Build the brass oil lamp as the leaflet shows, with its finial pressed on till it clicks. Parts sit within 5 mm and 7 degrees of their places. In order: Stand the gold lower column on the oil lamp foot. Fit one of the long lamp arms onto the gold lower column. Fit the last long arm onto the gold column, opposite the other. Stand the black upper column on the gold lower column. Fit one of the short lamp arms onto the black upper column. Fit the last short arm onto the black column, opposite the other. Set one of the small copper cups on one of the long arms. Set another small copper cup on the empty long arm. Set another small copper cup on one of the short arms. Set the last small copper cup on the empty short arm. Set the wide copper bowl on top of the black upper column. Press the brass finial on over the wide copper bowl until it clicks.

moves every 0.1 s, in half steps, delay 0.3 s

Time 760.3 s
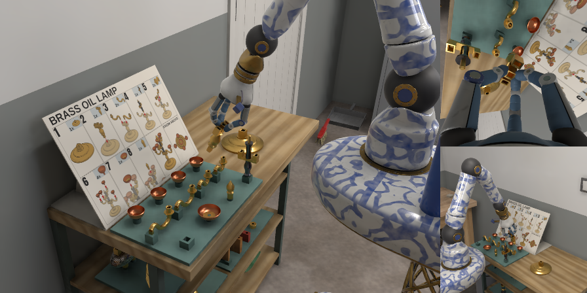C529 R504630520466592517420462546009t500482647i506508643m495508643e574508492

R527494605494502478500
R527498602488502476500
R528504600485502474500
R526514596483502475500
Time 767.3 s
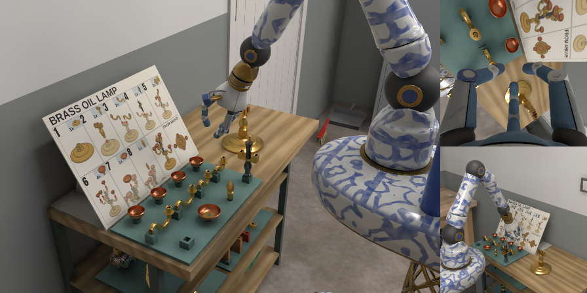C529 R497638518463591518492478597034t500475647i522513646m479513646e561513487

R472512440478528489500
R472514440481528486500
R474516441482528484500
R474520444483526480500e459528475
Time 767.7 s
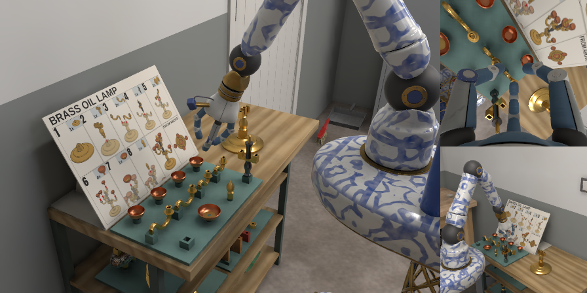C529 R492641504468594511514493599034t500475647i522513646m479513646e555515481

R476528448487526478500e453536476
R477534453489524477500
R483538465493520480500
R491536478496516482500
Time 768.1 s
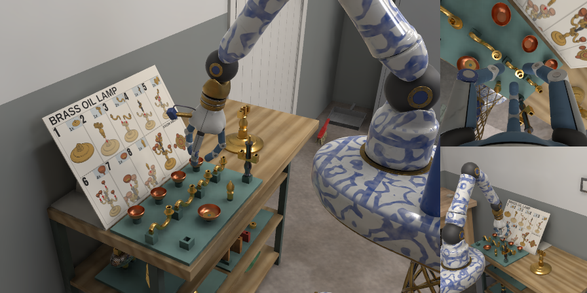C529 R487645491483598504534502594034t500475647i522513646m479513646e546522474

R496528489497512488500
R498518496498506493500
R499508502500502497500
hold
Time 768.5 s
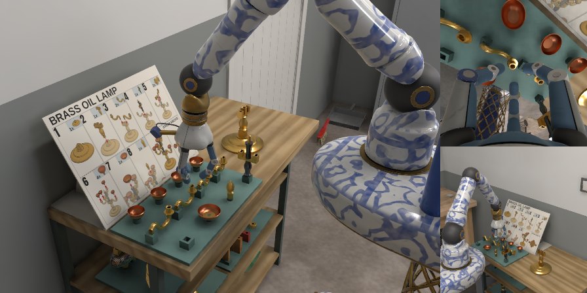C529 R484653484498600501548500588034t500475647i522513646m479513646e537530470

hold
hold
R502506501t500502500i499499500m500499500
R502512501t500505498i494496498m505496498
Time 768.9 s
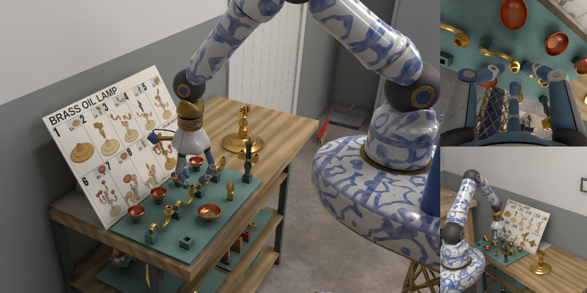C529 R484655484500600500549500587034t500475647i522513646m479513646e536531470

R502522501498500499500t500502500i499499500m501499500
R500526503t500503499i497498499m503498499
R500522503t500508497i490494495m510494496
R500514500t500499500i500500501m500500501
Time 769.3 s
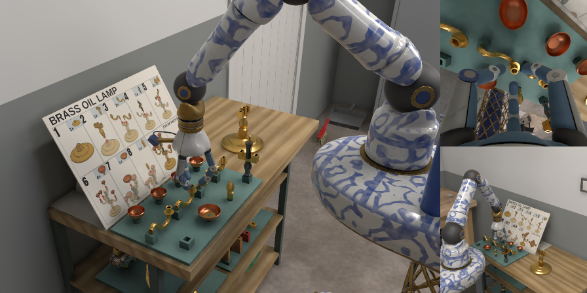C529 R484657485501600500549500587027t500478646i519511646m481511645e535533470

Rt500505499i493496498m506496498
Rt500496503i505503503m495503503
Rt500503499i496498498m505498498
Rt500497501i505503502m496503502
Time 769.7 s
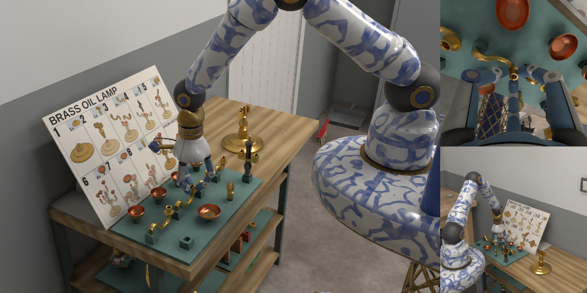C529 R484661485501600500549500587017t500482645i514508644m486508644e533535471

Rt500501501i501500502m500500502
Rt500502501i500500502m500500502
Rt500503501i497499501m503498501
Rt500504500i496498500m504497500
Rt500504500i495498500m504497500
Rt500505500i495497500m505497500
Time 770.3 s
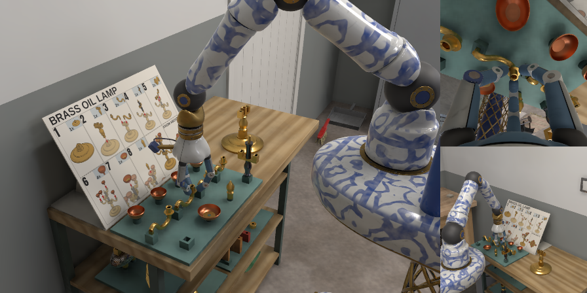C529 R484661485501600500549500587018t500483646i515509647m486509647e534535471

Rt500505500i499499500m501500500
Rt500506497i491495495m509495495
Rt500512492i483490488m517490488
Rt500517489i477486483m523486483
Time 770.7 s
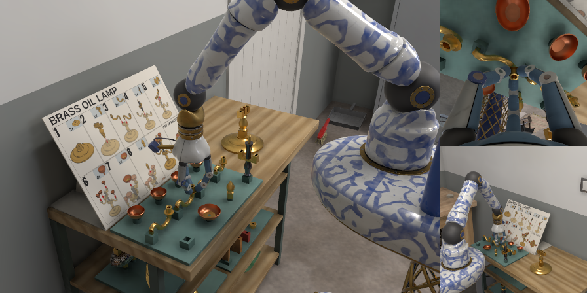C529 R484661485501600500549500587011t500487647i512507647m489507647e534535471

hold
R500500500i477487484
R500500500499500502500t500516491
hold
R500498500497500500500
R500496500496500502500
R500492500
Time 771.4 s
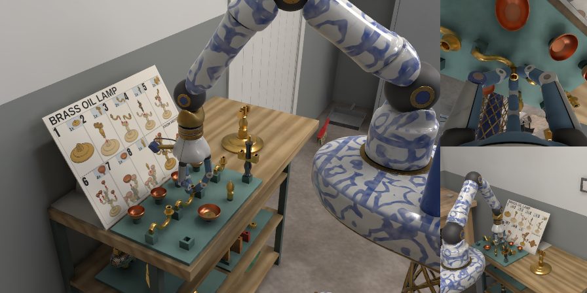C529 R484661485500600500549500587010t500487646i512507647m489506647e534535471

R500486500
R500480500
R500478500
R501480498
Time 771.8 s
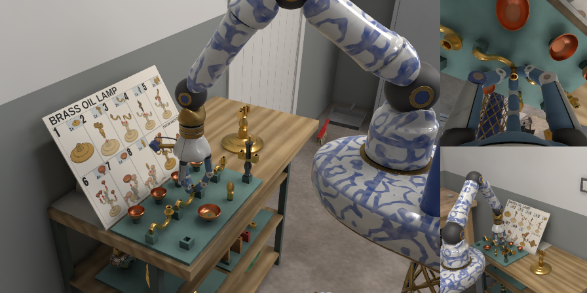C529 R484660485500600498549502587010t500487646i512507647m489506647e535534472

R500482500
R500484500
R500490500
hold
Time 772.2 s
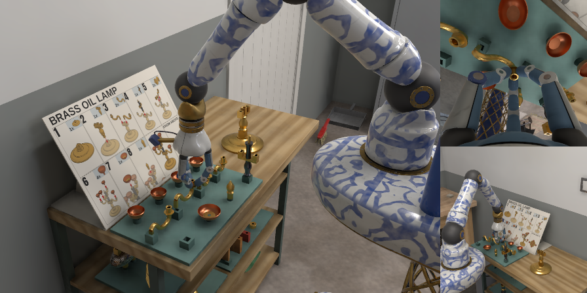C529 R484656485499600498549502587010t500487646i512507647m489506647e537531472

hold
R500488503499500504500
R504474508500500510500i477488484m523488484
R515458523504500518500
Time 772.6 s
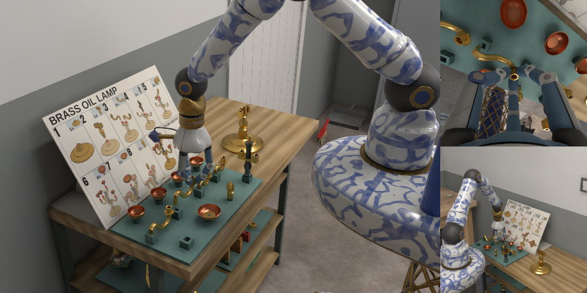C529 R484654485499600498549502587010t500487646i512507647m489506647e537530472

R525448543508500523500
R535448568511502526500
R541456582513502527500
R545466590515500526500
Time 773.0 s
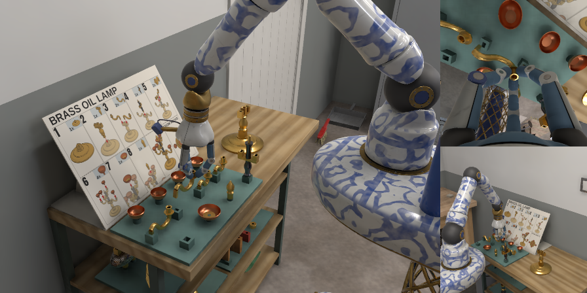C529 R486648488490599500549505587010t500488646i512507647m489506647e545522474

R547472592516500522500
R547476592517502515500
R545476590516502509500
R544478592513502502500
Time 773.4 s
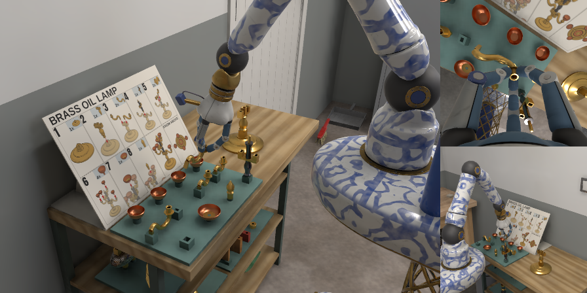C529 R495638509468594511548506587010t500488646i512507647m489506647e559513483

R544478592511502498500
R544478592511502496500
R546476593509502494500
R546476593509502494500t500515492i476488483m524489484
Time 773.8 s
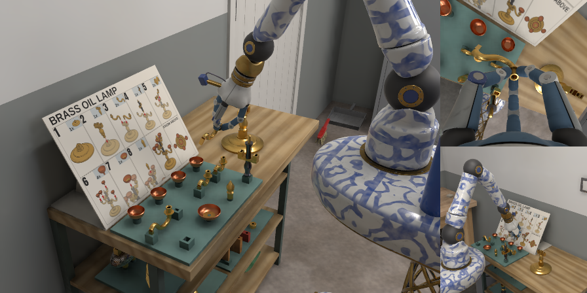C529 R504633529465592521549499587010t500488646i512507647m489506647e567510489

R544476592510502493500
R541476592505502486500
R543478594499502482500
R542478595494502478500
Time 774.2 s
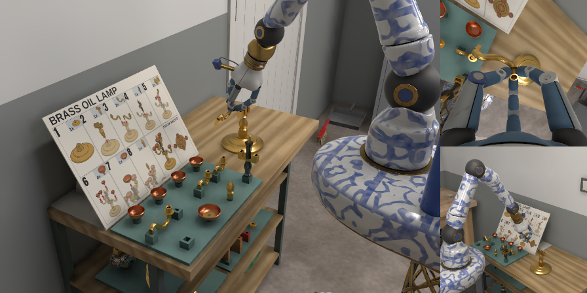C529 R514628550469591527550491586010t500488646i512507647m489506647e572510494

R542480595488504476500e488526551
R540488594486502475500
R540498591483502475500
R531512573483502480500
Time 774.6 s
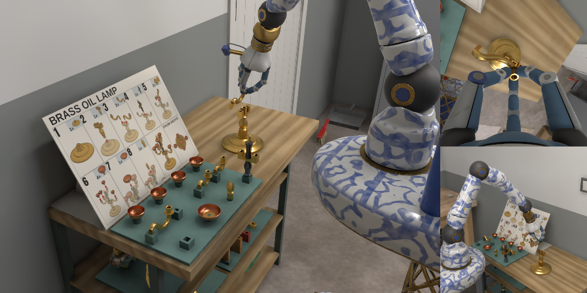C529 R522624567482595524549487586010t500488646i512507647m489506647e570514503

R521524553485502484500
R511526528490500490500
R504522511495500494500
hold
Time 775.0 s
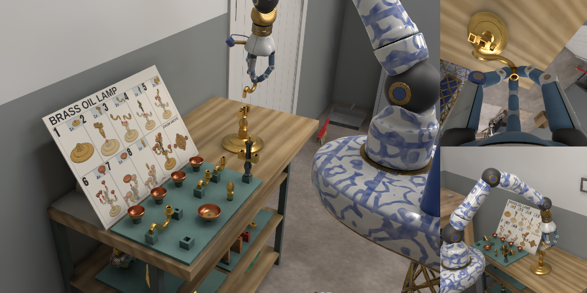C529 R530626586500599510549491587010t500488646i512507647m489506647e565525516

R498502499
hold
hold
R500500500
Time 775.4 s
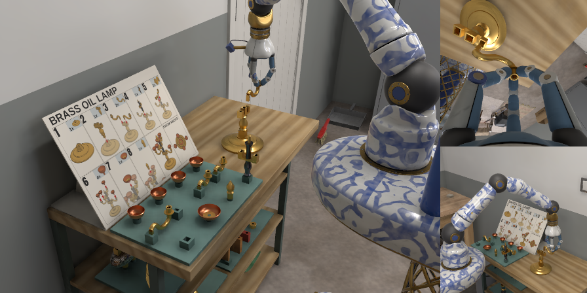C529 R531629587503600508548491587010t500488646i512507647m489506647e563528519

R500504500
R500506500498500499500t500514492m525490483
R500506500
R500506500498498499500
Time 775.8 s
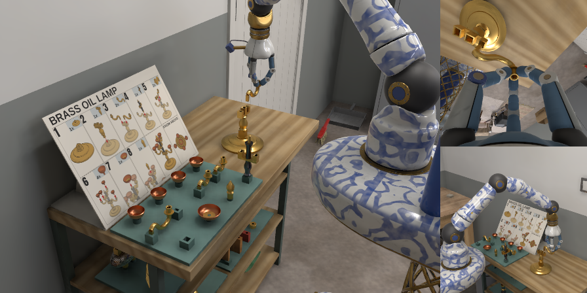C529 R531629587503600508548491587010t500488646i512507647m489506647e563528519

R500508500
R499508502
R500510500
R500510500
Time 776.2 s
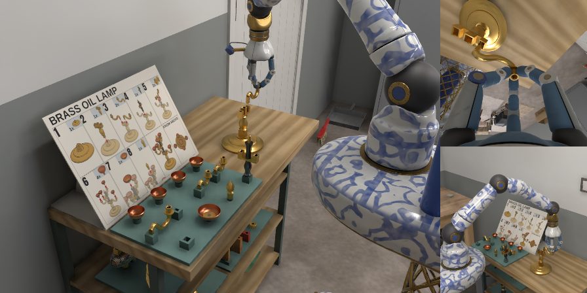C529 R531631587504600507547492588010t500488645i512507647m489506647e562529520

R500510500
R500510500
R500510500
R500510500
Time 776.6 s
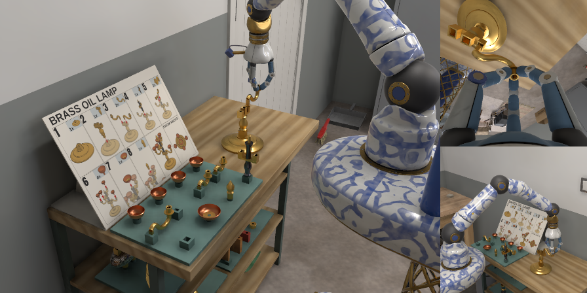C529 R531634587504600507547492588010t500488645i512507647m489506647e562530521

R500508500
R500506500
R500506500
R500506500t500513493i475488482
